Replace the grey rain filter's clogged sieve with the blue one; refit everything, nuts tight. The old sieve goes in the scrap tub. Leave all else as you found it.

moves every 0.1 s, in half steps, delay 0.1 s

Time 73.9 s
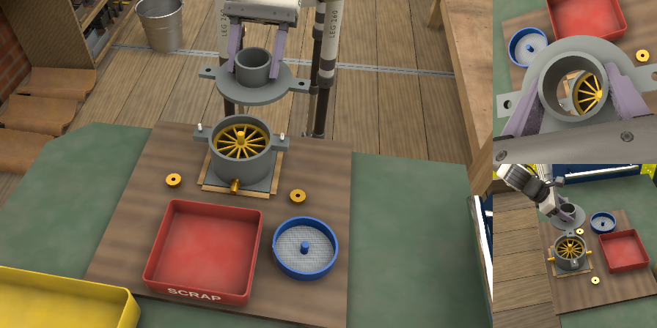C550 R503599385482575436404500527058e592589448

R595498493500508500500
R593536492500510500500
R583562494500510500500
R570580495499508498500
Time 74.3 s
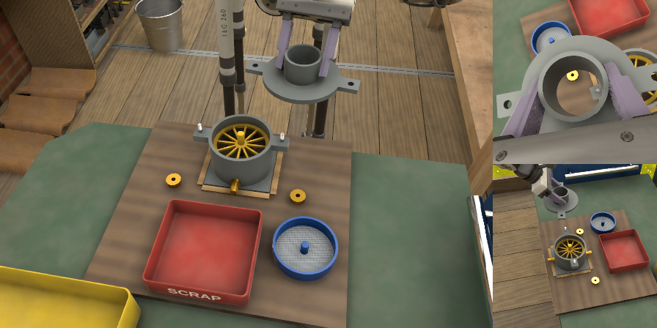C550 R523601383477574437406500534058e601601459

R562588497499508498500
R550594500500508500500
R541598499501508502500
R532600499500508500500
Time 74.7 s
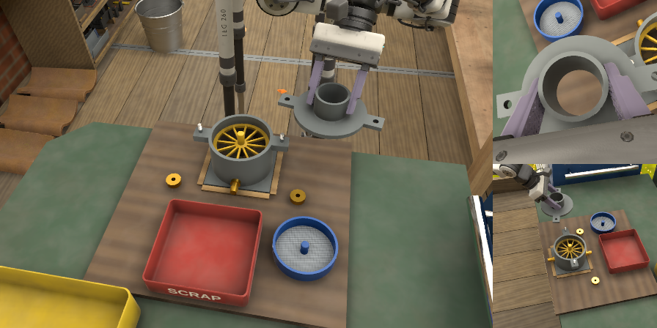C550 R535620382473574438408500540058e606622470

R526602499e494590540
R520602500500502500500
R513598501
R507580501
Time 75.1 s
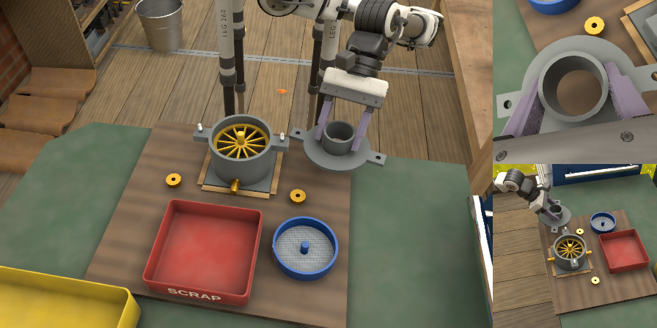C550 R540643382471574439410500543058e605641479

R503558501
R501540502
R499526503
R501512502
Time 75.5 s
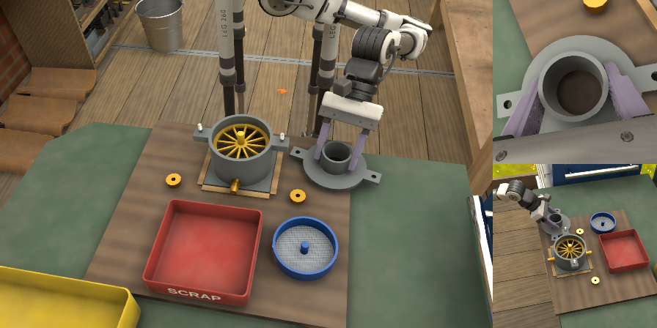C550 R541655382471574439410500543058e603651484

hold
hold
R500502500500500500518
hold
hold
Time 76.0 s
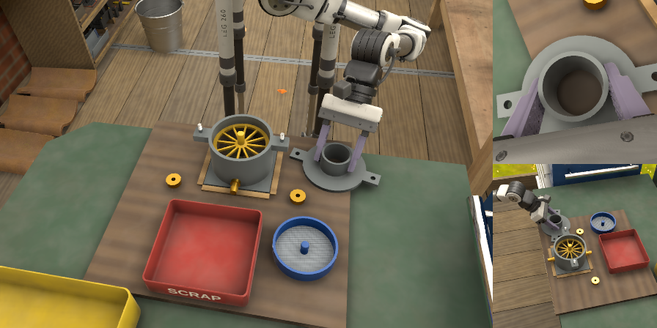C550 R541656382471574439410500543058e602652485

hold
hold
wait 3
R500482500
R500462500
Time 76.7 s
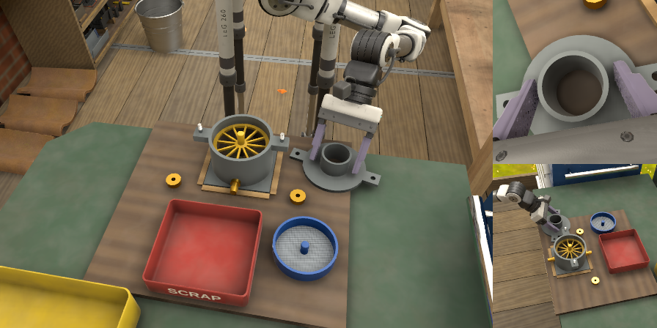C550 R541656382471574439410500543076e602652485

R497438499502496499500
R493418499500490500500
R477408503500486500500
R461408506500484500460
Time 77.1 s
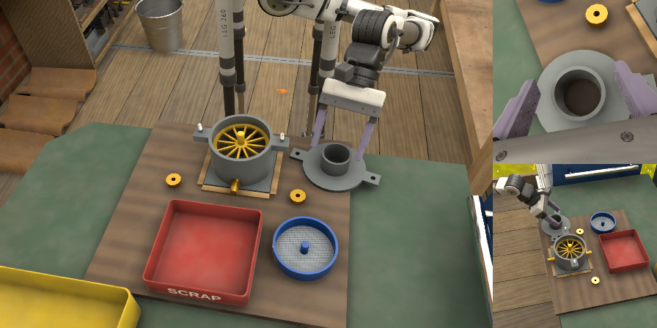C550 R541646382473574439409500541076e605643480

R440418509500482500460
R426430511500482500460
R413448512500484500500
R404464514500488500460
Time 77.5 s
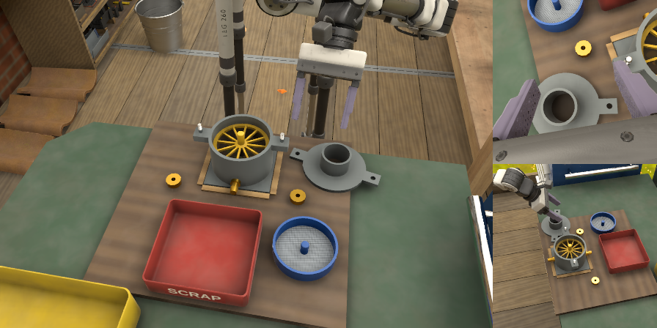C550 R529626384482574436404500527070e605624466

R397482515500492500500
R397498515
R404516514
R421532513
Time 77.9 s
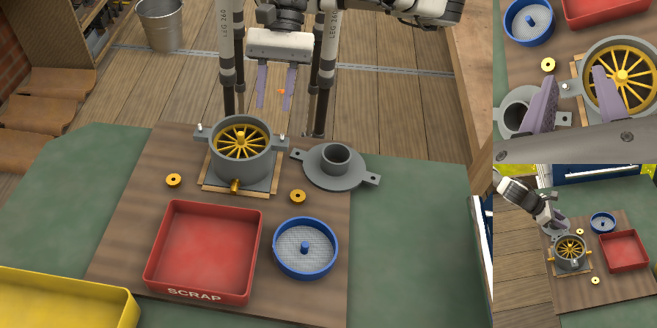C550 R507621387486575435402500521030e597608448

R451540508
R480538504
R496524502
hold
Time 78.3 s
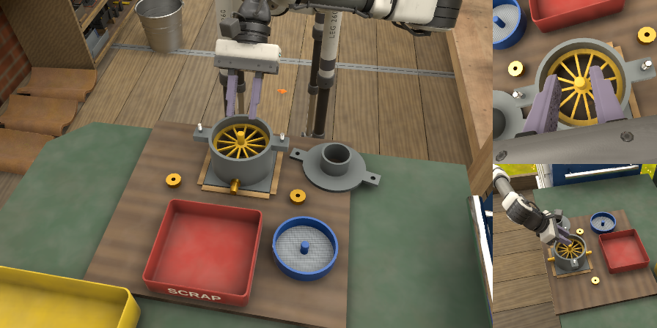C550 R496628389486574435402500521030e591605439

hold
hold
R498512490
R496524482
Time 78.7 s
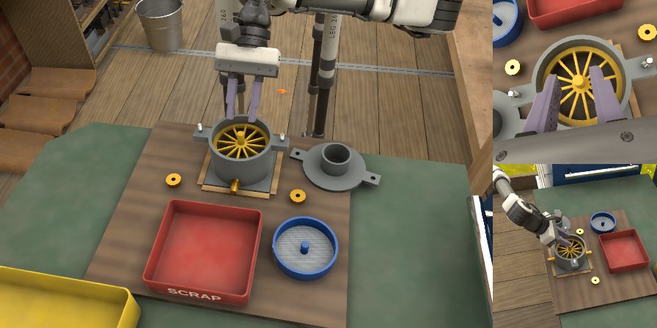C550 R496630389486574435402500521030e591606439

R497536484
R499542492
R499540498
R500532500
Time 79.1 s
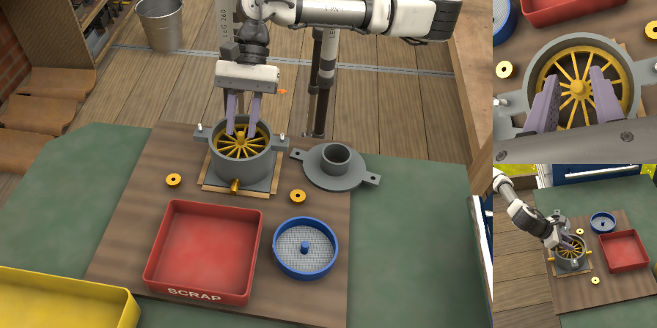C550 R495638386486575435402500521030e591610438

R500518500
R500506500
hold
R501500502500500500477
hold
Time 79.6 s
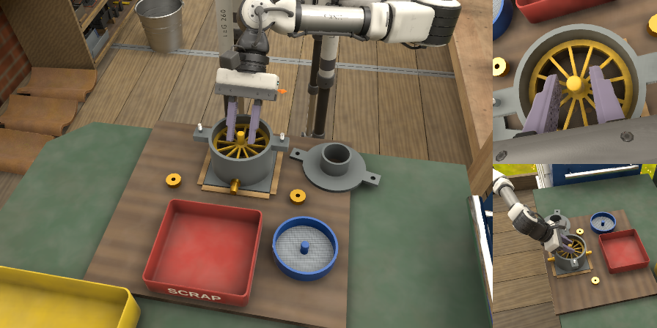C550 R495641386486574435402500521030e591612438

R500500500
hold
hold
hold
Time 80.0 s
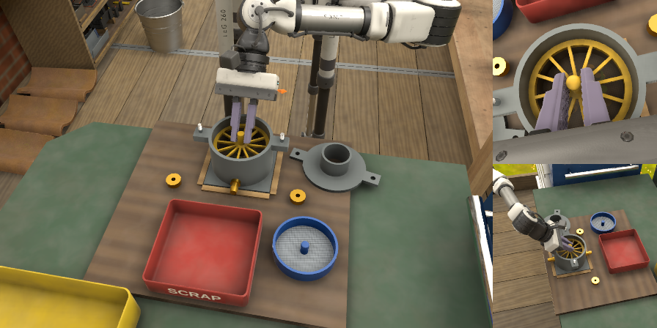C550 R495641386486574435402500521014e591612438

hold
hold
R500486500
R500470500
R500460500
